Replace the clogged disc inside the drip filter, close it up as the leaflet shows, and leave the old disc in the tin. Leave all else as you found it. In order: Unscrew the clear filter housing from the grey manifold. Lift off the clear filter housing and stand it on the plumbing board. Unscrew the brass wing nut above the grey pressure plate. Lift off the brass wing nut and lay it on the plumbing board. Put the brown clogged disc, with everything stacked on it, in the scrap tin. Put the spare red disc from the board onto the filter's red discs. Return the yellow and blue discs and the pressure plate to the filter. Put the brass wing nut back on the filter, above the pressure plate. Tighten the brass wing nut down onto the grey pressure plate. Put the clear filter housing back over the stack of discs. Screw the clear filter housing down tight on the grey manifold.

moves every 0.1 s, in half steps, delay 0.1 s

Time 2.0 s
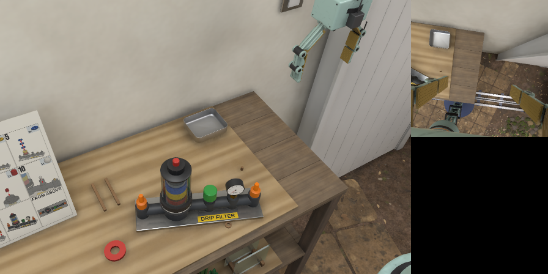C546 R593671482500600500586500551176e605499404

hold
B500505500
B500517500
B500532500
B500543500
B500547500
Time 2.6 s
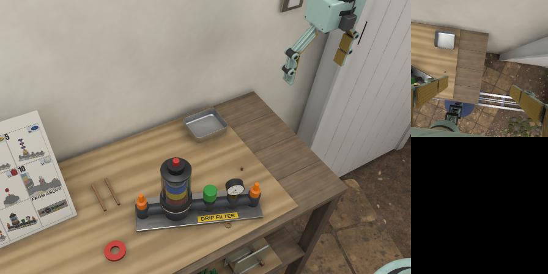C546 R585671477499600500586501551176e600499401

B501543499
B501532499
B500517500
hold
hold
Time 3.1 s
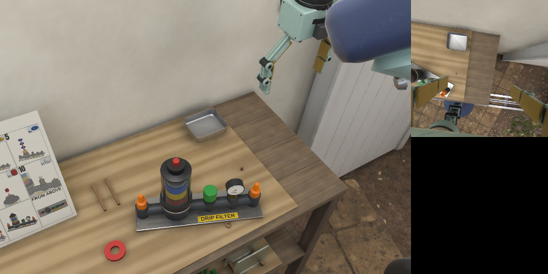C546 R570671468501600500586499551176e583499391

hold
hold
hold
hold
R489498491500514500460
R475498480500528500460
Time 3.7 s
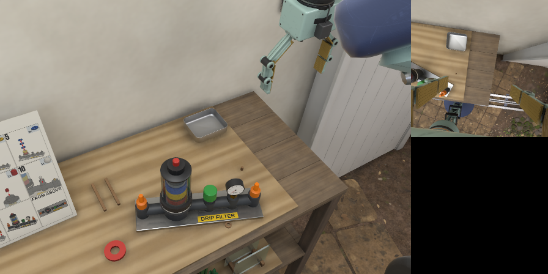C546 R571671469500600500586500551176e583499391

R454496460500534500460
R436494444500538500460
R417492428500540500460
R407492419499542502460
R401492416499544502462
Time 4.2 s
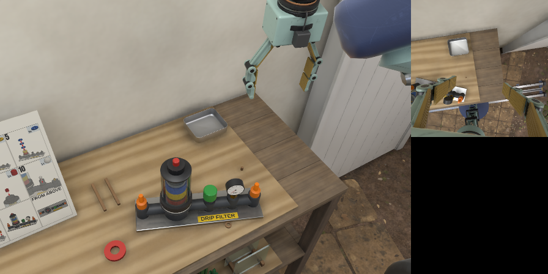C546 R557670457501600501598499520133e576495383

R401492416498546503500
R401494416498546503500
R402494414495546504500
R400494415495546504500
R401496416495546504500
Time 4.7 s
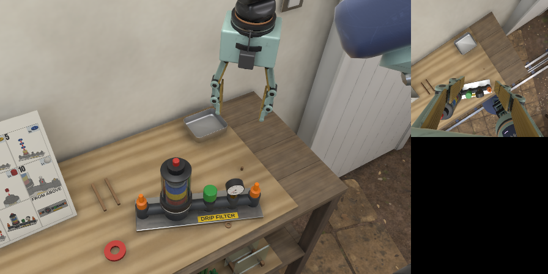C546 R530668434502600502597499477095e563491368

R402498414497544505500
R405498418497544505500
R412500425494542506500
R424504437494540506500
R442506450494538506500
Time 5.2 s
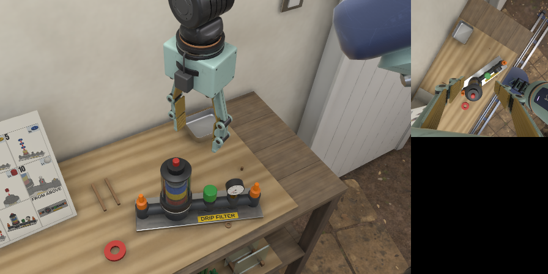C546 R505667412502600502579500438095e552490357

R458508462497532505500
R475516480497522505500
R488520493495512504500
R497514501
hold
